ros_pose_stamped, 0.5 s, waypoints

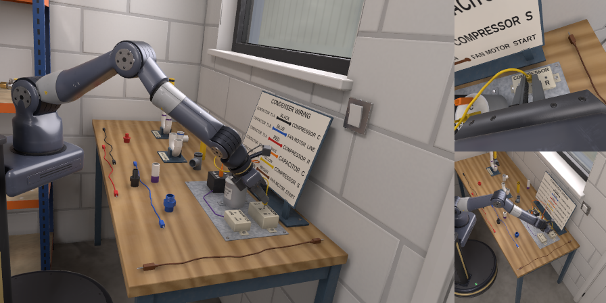R 195 -723 81, 44 -47 -76, -72 -69 1, 11. Base. Camera -786 -927 517, 90 31 -30, 36 -93 12
pose: {position: {x: 0.1953, y: -0.7231, z: 0.0805}, orientation: {x: 0.863, y: -0.369, z: 0.316, w: 0.140}}
gripper: {position: 0.0108}
base: {forward: 0.0000, left: 0.0000, turn_left: 0.000}

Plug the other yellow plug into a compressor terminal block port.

pose: {position: {x: 0.1953, y: -0.7231, z: 0.0725}, orientation: {x: 0.862, y: -0.371, z: 0.316, w: 0.141}}
gripper: {position: 0.0005}
base: {forward: -0.0002, left: 0.0000, turn_left: 0.000}
